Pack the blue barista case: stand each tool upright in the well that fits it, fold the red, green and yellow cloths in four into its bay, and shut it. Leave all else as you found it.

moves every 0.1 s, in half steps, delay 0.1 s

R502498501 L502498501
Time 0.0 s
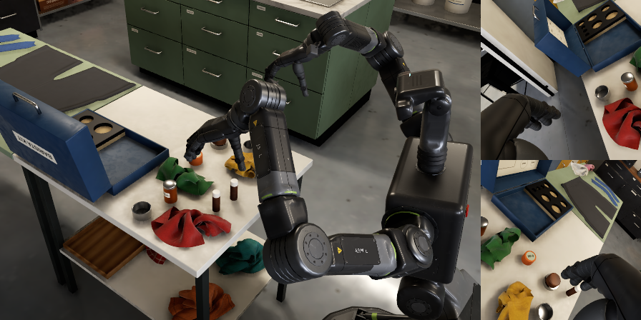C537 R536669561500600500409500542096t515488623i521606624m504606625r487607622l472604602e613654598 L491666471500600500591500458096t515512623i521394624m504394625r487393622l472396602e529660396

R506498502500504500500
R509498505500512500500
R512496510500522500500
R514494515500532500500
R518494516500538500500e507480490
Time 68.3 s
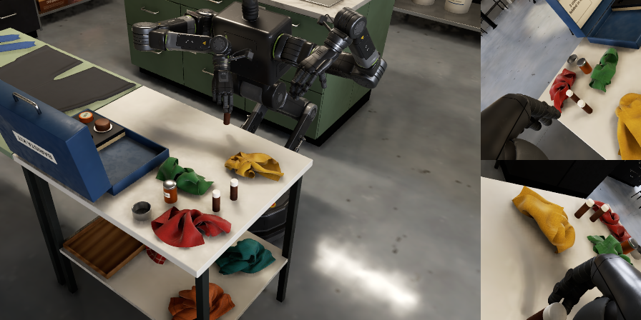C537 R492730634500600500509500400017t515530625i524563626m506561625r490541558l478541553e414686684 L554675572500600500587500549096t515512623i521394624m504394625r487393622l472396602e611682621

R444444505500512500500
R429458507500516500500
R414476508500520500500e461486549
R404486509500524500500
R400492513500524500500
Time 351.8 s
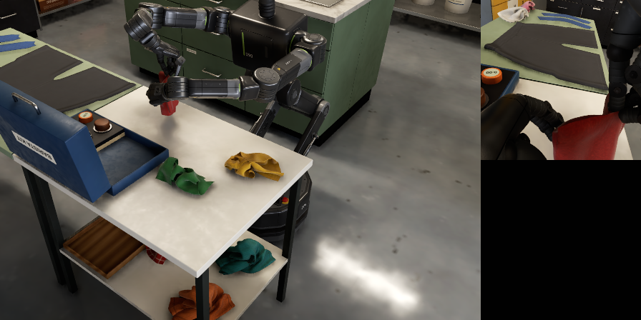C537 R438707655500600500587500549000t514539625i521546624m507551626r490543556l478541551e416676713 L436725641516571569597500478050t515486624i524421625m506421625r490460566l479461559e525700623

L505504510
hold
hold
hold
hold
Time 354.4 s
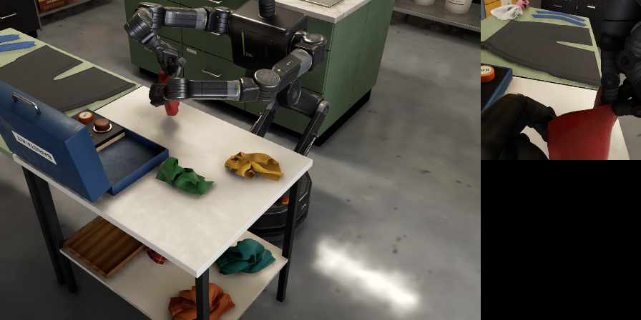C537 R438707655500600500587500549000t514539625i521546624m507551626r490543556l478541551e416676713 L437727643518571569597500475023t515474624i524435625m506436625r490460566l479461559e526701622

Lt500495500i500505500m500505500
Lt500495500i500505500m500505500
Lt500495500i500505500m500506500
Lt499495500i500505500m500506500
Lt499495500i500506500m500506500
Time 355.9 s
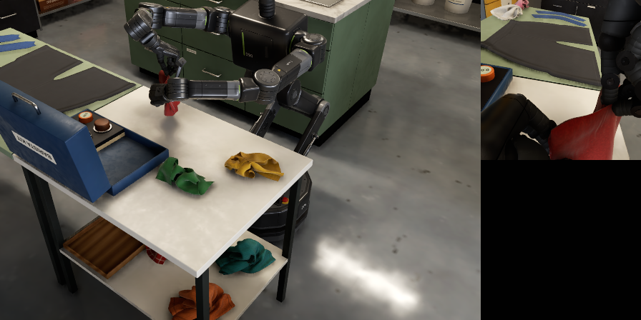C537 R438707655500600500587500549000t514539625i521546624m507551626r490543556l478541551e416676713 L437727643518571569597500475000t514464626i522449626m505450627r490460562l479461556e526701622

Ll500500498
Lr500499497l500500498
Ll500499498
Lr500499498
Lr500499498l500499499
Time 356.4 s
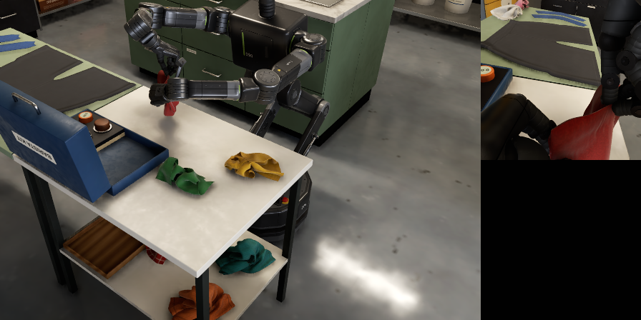C537 R438707655500600500587500549000t514539625i521546624m507551626r490543556l478541551e416676713 L437727643518571569597500475000t514464626i522449626m505450627r490459558l479460553e526701622

Ll500499499
Lr499499499
Lr499498499l500499499
hold
hold
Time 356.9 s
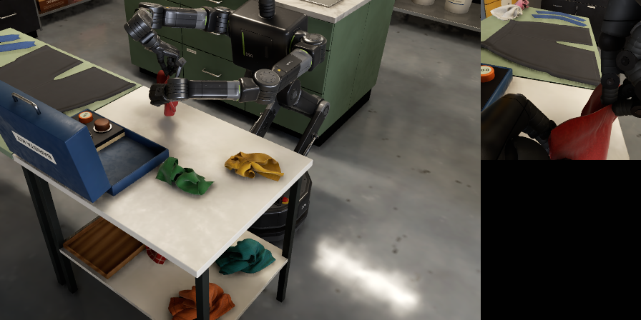C537 R438707655500600500587500549000t514539625i521546624m507551626r490543556l478541551e416676713 L437727643518571569597500475000t514464626i522449626m505450627r490458556l478459551e526701622

hold
hold
hold
hold
hold
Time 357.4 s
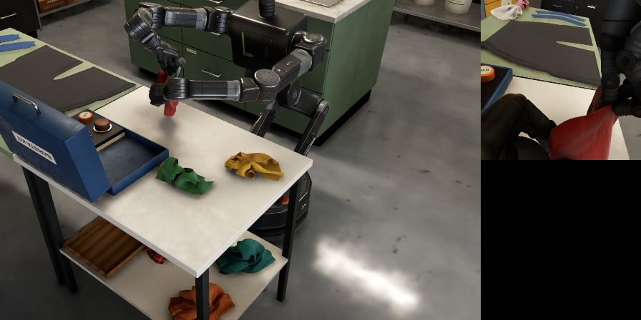C537 R438707655500600500587500549000t514539625i521546624m507551626r490543556l478541551e416676713 L437727643518571569597500475000t514464626i522449626m505450627r490457556l478458551e526701622

hold
hold
hold
hold
hold
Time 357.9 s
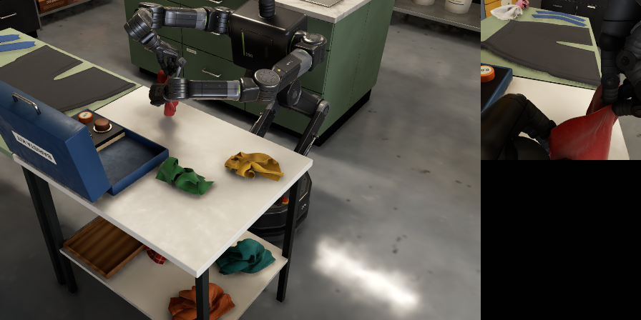C537 R438707655500600500587500549000t514539625i521546624m507551626r490543556l478541551e416676713 L437727643518571569597500475000t514464626i522449626m505450627r490457556l478458551e526701622

hold
hold
hold
hold
hold
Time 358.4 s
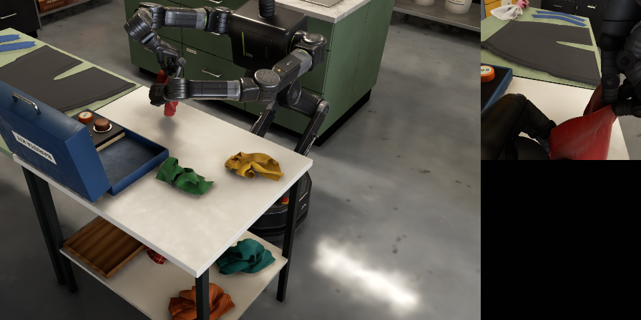C537 R438707655500600500587500549000t514539625i521546624m507551626r490543556l478541551e416676713 L437727643518571569597500475000t514464626i522449626m505450627r490457556l478458551e526701622

hold
hold
hold
Rt503518493i501496498m498493495r500500502l500499501
Rt502502497i502508501m499506498r500497503l501498505
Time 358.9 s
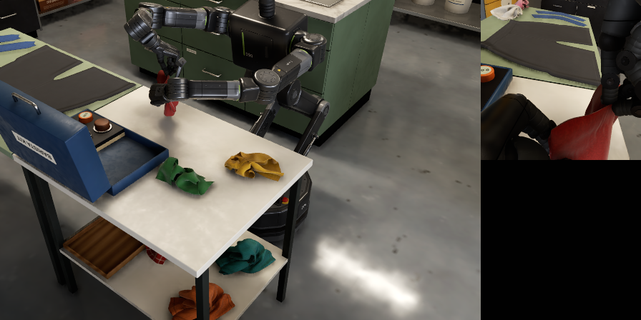C537 R438707655500600500587500549000t514539625i521546624m507551626r490543556l478541551e416676713 L437727643518571569597500475000t514464626i522449626m505450627r490457556l478458551e526701622

Rt501489499i503519501m499515499r500498508
Rt501485500i501519501m500516500r500499505l501499507
Rt500487501m500511501r500500503
Rt500495500r500500502
Rr500500502
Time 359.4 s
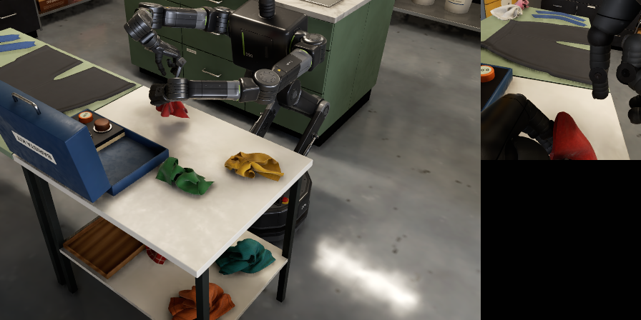C537 R438707655500600500587500549024t515527624i524566625m506567625r490541563l479539558e416676713 L437727643518571569597500475000t514464626i522449626m505450627r490457556l478458551e526701622

Rr500500502
hold
hold
Rr500500501
hold
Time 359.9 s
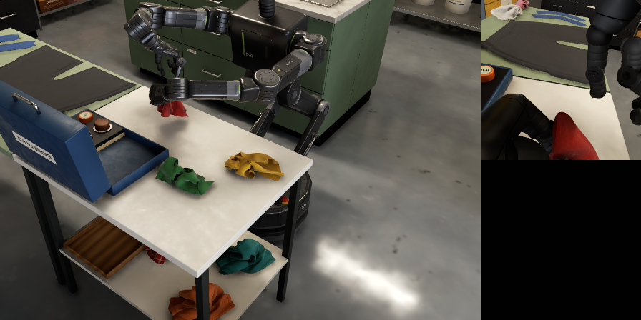C537 R438707655500600500587500549026t515526624i524567626m506568625r490540565l479539559e416676713 L437727643518571569597500475000t514464626i522449626m505450627r490457556l478458551e526701622

R502494501500502500500
R499484504500508500500 L504496501
R495470509500514500500 L504494501500502500500
R490452514500522500500 L504490501
R486442519500530500500e493472531 L504486501498502501500
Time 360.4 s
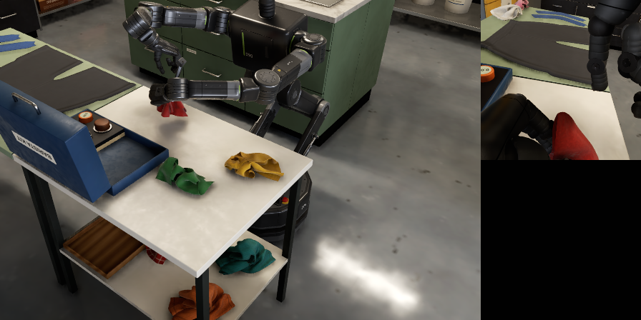C537 R437704656500600500590500545026t515526624i524567626m506568625r490540566l479539559e415675714 L437726643518571569597500475000t514464626i522449626m505450627r490457556l478458551e526701622

R480450525500534500500 L504480499488502505500
R474468532499536502500 L506472495479504507500
R472480533500536500500 L506470493474506509500
R470480533500536500500 L504470493472506509500
R472480533500536500500 L504470495472506509500
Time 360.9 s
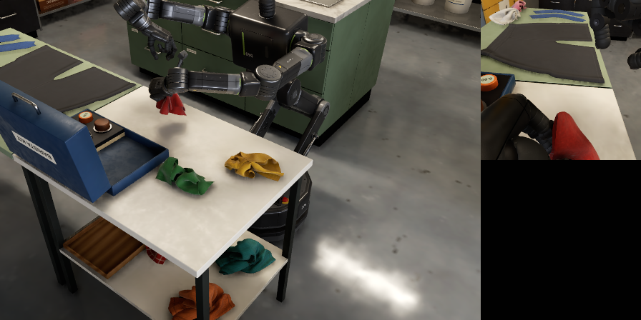C537 R431694662500600500599500517026t515526624i524567626m506568625r490540566l479539559e411671725 L437722642517579559596501472000t514464626i522449626m505450627r490457556l478458551e527696622

R472480533500536500500 L506468495474506509500
R472480533500536500500e488496555 L506470493474506509500
R472482533500536500500e490494555 L507470492474506509500
R474492532500536500500 L507474492472506511500
R474504532500536500500 L507482490469506512500
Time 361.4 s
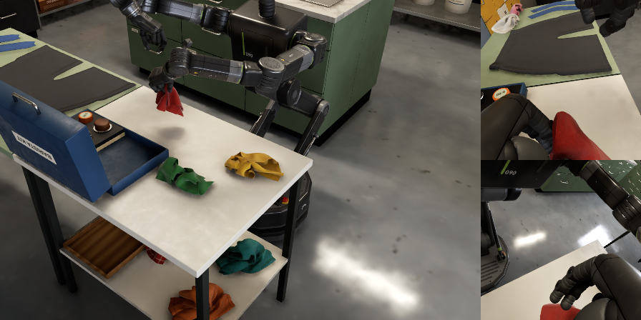C537 R423690670500600500599500485026t515526624i524567626m506568625r490540566l479539559e407671740 L437715639513592538594501467000t514464626i522449626m505450627r490457556l478458551e528688621

R475510530500536500500 L508486488467508513500e517474492
R475510530500536500500 L508486486468508516500e522472490
R475510530500536500500 L510486488468508516500
R474510532499534502500 L510486488469508514500
R474510532499534502500 L508488488467508513500
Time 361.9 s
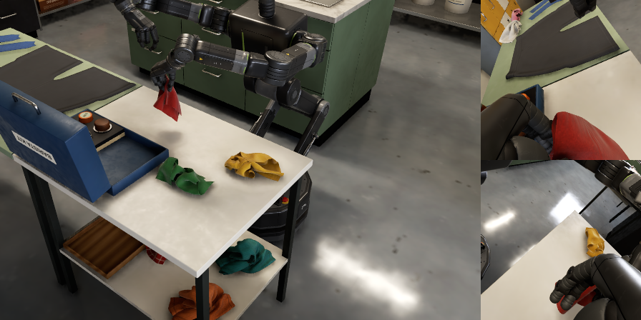C537 R415692678501600500589500454026t515526624i524567626m506568625r490540566l479539559e405674755 L438712635503599510592502460000t514464626i522449626m505450627r490457556l478458551e534681618

R475510530500536500500 L508488488467508513500
R477510529500536500500e505510554 L507490490468508516500
R478512527500536500500 L506490487470508516500
R483514522500536500500 L504492485470508516500
R488516519500536500500 L500494485470508516500
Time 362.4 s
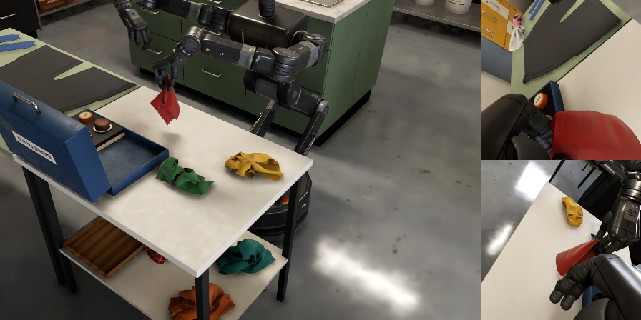C537 R408696686500600500570500428026t515526624i524567626m506568625r490540566l479539559e406678769 L439710630490598482589501453000t514464626i522449626m505450627r490457556l478458551e540677616

R489516516500536500500 L498496485472508519500
R489518516500536500500 L498498485472508519500e519494493
R489518516502536501500 L498498485472508519500e521492493
R491518518502534501500 L498498485472508519500
R489516518500534500500 L498498485472508519500m499515491
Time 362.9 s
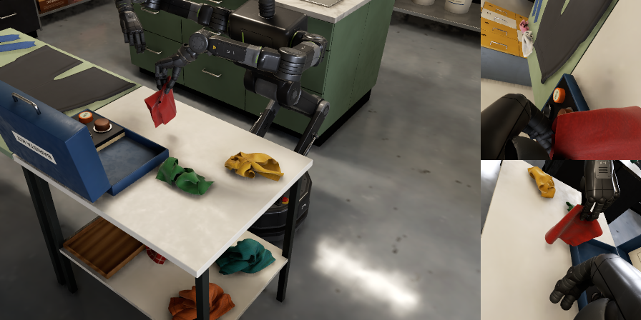C537 R404701690500600500543500410026t515526624i524567626m506568625r490540566l479539559e407682779 L437709626473587459585501447000t514464626i522449626m505451627r490457556l478458551e545675614

R489518516499534502500 L498500485472508517500
R492514512499528502500 L498498487477506514500
R495510509500522500500 L501498490483504510500
R498502506500512500500 L501498496490504505500
hold
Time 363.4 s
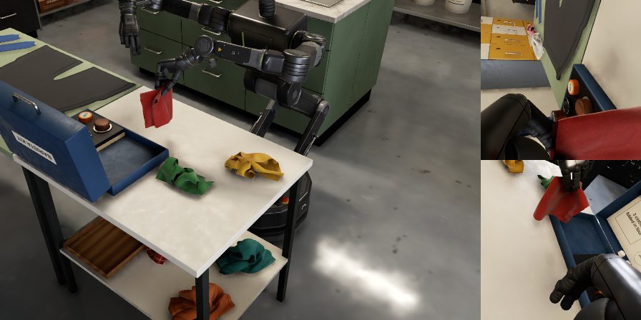C537 R401705694500600500518500402026t515526624i524567626m506568625r490540566l479539559e410686786 L436708621460572444581500442000t514464626i522449626m507451627r490457556l478458551e549676613

R504496501
hold
hold
hold
hold
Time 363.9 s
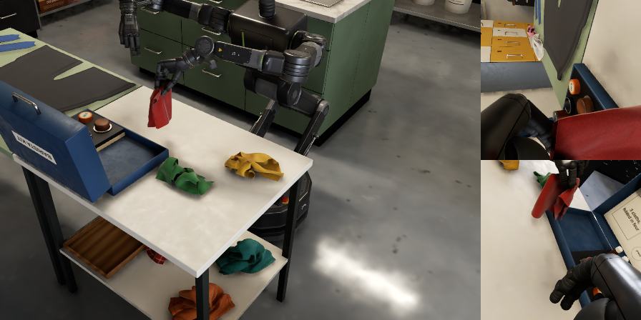C537 R401706694500600500516500401026t515526624i524567626m506568625r490540566l479539559e410686787 L435708621458571443581500441000t514464626i522449626m507451627r490457556l478458551e549677612

hold
hold
hold
hold
hold
